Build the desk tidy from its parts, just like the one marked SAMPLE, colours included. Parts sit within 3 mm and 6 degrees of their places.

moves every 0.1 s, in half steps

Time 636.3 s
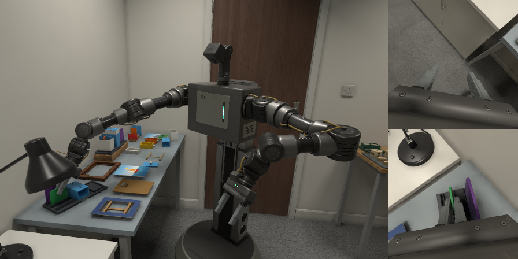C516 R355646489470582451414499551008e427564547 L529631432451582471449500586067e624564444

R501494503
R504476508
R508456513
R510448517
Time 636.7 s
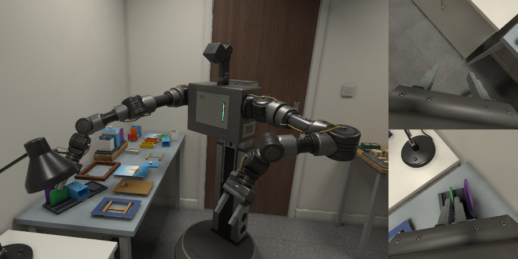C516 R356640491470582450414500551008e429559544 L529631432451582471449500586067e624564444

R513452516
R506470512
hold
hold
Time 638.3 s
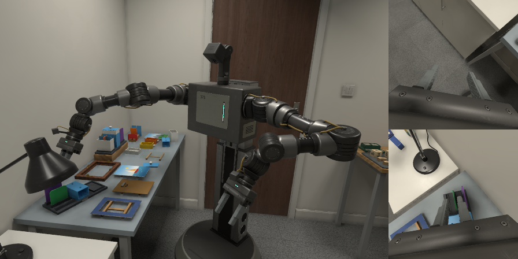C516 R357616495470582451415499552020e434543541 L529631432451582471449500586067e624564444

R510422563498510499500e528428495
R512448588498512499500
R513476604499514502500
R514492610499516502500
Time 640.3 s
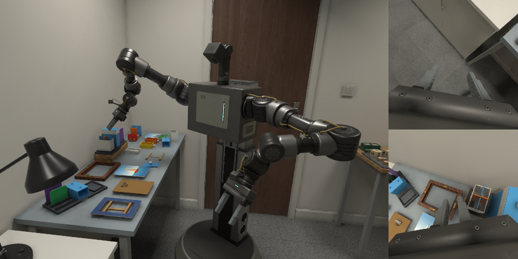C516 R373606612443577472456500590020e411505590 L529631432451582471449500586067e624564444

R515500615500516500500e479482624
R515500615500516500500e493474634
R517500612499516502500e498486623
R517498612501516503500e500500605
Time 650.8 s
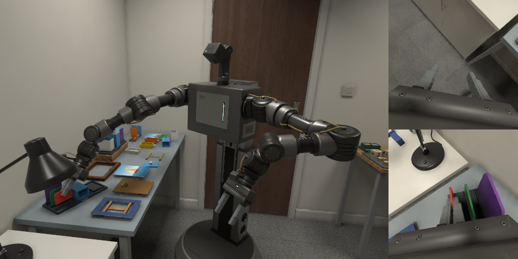C516 R362645484465573441414500550003e436559540 L529631432451582471449500586067e624564444

hold
hold
R501506503
R501516503
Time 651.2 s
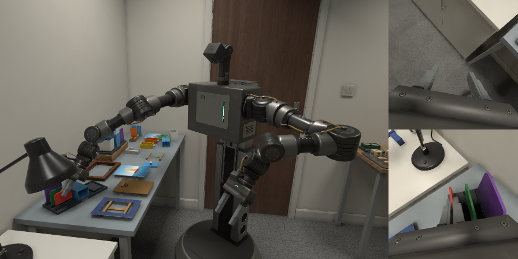C516 R362646484465573441414499551003e436559540 L529631432451582471449500586067e624564444

R501520503
R502518501
R500518500
R499518502
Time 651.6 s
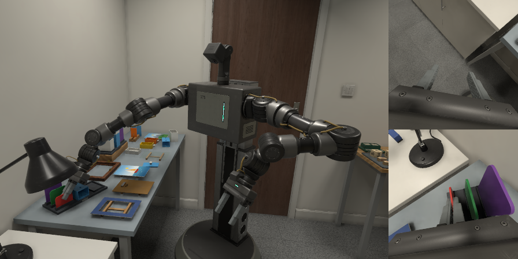C516 R362650484465573441414500550003e435563540 L529631432451582471449500586067e624564444

R499510502
hold
hold
R500500500
R500498500500500500510
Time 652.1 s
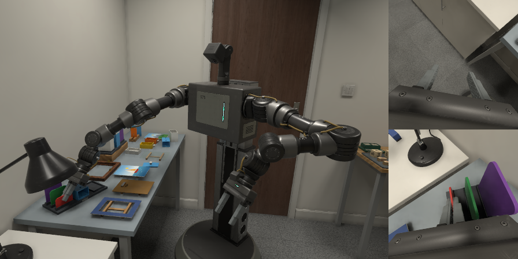C516 R362651484465573441414500550003e435564541 L529631432451582471449500586067e624564444

R500498500500500500506
hold
hold
R500498500
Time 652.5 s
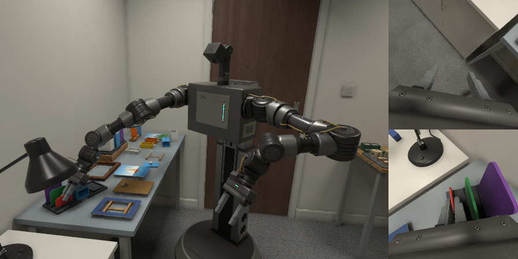C516 R362651484465573441414500550008e435563540 L529631432451582471449500586067e624564444

hold
R501496503
R503478509
R509456516
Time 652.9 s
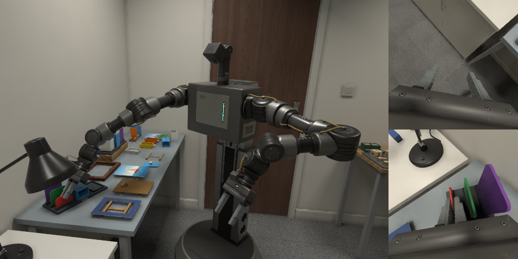C516 R362648486465573441414499550008e436561540 L529631432451582471449500586067e624564444

R512446518
R511450515
R505470511
hold
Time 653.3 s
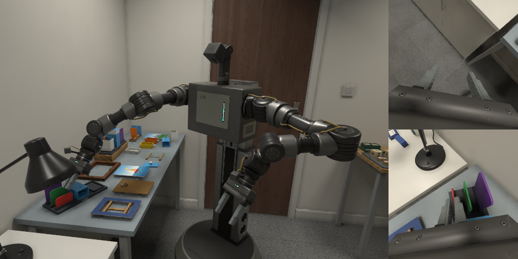C516 R365639489465573441414499550008e440553537 L529631432451582471449500586067e624564444

R499500502
hold
R504496505
R519474535502500497500
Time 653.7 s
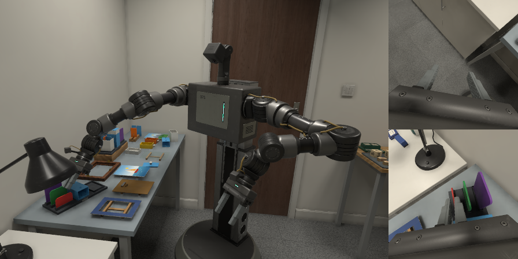C516 R365639490466573442414500550008e440552537 L529631432451582471449500586067e624564444

R538454568505502496500e531436487
R549454587505504496500
R553470595505504496500
R555488599508502496500
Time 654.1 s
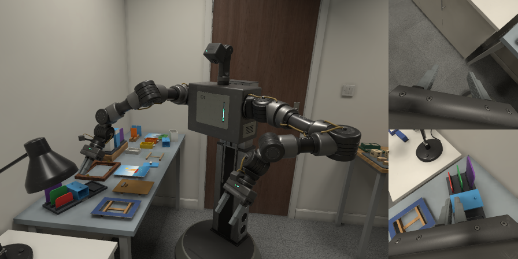C516 R376630509466576445415500553008e447541534 L529631432451582471449500586067e624564444

R554500601508502496500
R554502601506504495500e499478504
R554500601506504495500
R554502601507502493500
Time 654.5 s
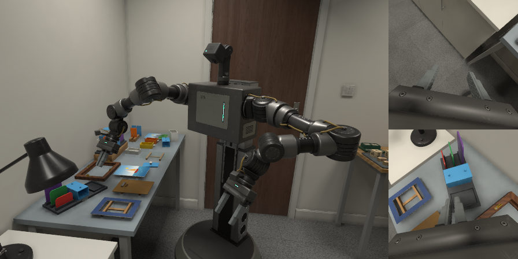C516 R388630531467580450416500555008e448536534 L529631432451582471449500586067e624564444

R552502594506502495500
R532502559
hold
R502502501501500498500
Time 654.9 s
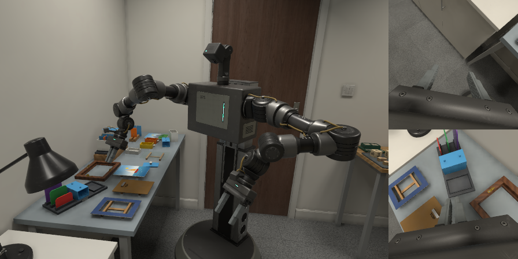C516 R393631541468581452417500555008e444535537 L529631432451582471449500586067e624564444

hold
hold
hold
R499490502e499486502 L500490500e500490500
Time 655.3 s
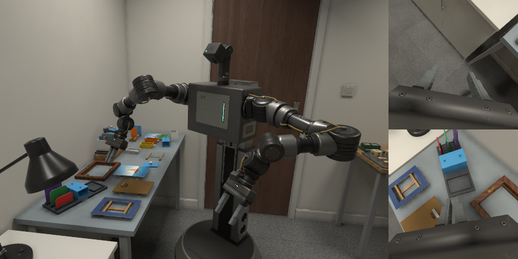C516 R393631541468582452417500556008e444535537 L529631432451582471449500586067e624564444

R500474500e499468502 L500474500e500474500
R500458500e499456502 L500458500e500460500
R501448503e502452501 L501450503e500454500
R501450503e502454501 L501450503e500456500
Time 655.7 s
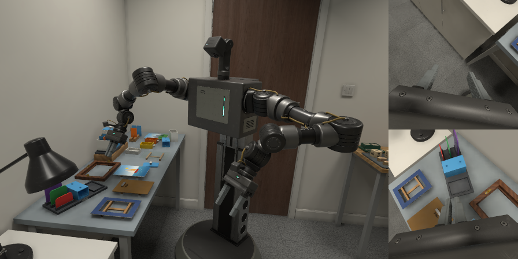C516 R393621541468582452417500556008e444526537 L529621432451582471449500586067e624556444

R500456500e502456501 L500456500e500458500
R500464500e500462500 L500462500e500462500
R500476500e498472499 L500474500e500468500
Re497488498 Le500484500
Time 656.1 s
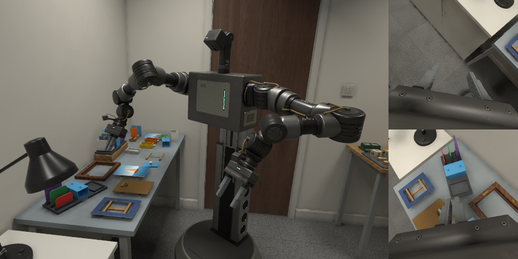C516 R393614541468582452417500556008e444518537 L529614432451582471449500586067e624548444

hold
hold
hold
hold
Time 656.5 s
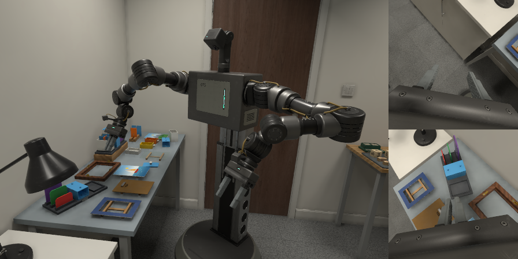C516 R393615541468582452417500556008e444518537 L529615432451582471449500586067e624548444

B498500500
B488500500
B473500500
B459500500
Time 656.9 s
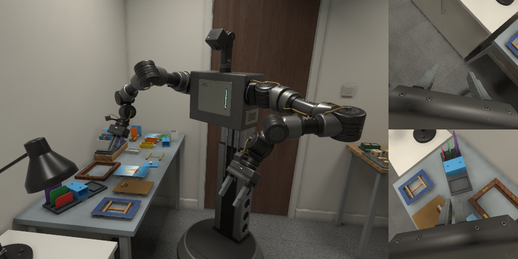C516 R398615545468582453417500556008e448518541 L533615436451582471449500586067e627548448

B450500500
B445500500
B444500500
B448500500
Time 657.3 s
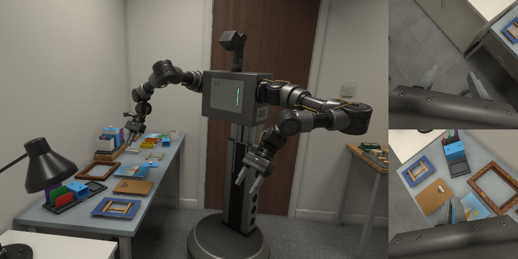C516 R415614564468582452417500556008e464518558 L551614455451582471449500586067e643548465

B458500500
B471500500
B486500500
B497500497
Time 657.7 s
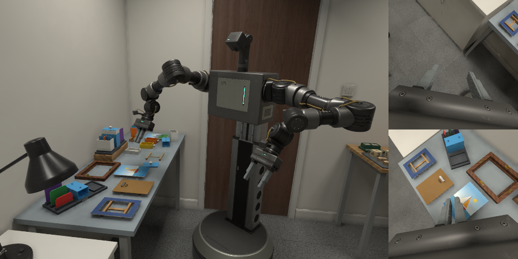C516 R423614572468581452417500556008e473518567 L559614463450582470449500586067e653548474

B501500490
B501500481
B501500473
R502496508 L501496506 B500500466
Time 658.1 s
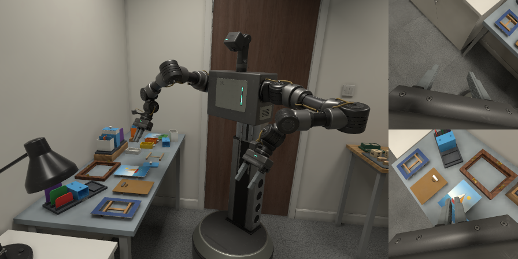C516 R420614581465582454421500561008e470518572 L548615463449582474454500589067e645548470

L498498503 B500500459
L496500499 B500500451
B500500444
L497500501 B500500439
